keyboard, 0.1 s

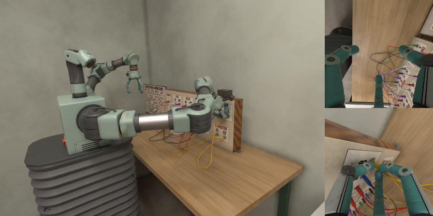R 318 297 940, 54 78 32, -67 63 -39, 8, tips 0 -17 147, 8 4 142, -8 5 143. L -201 180 1317, 2 100 6, 28 -7 96, 94, tips 0 55 146, 48 -28 147, -48 -27 147. Base. Camera 1330, -1 24 97, 100 6 0

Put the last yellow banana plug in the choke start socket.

R> a1 r1 s1 z7 thumb 0 -4 0 index 21 11 9 middle -20 11 9
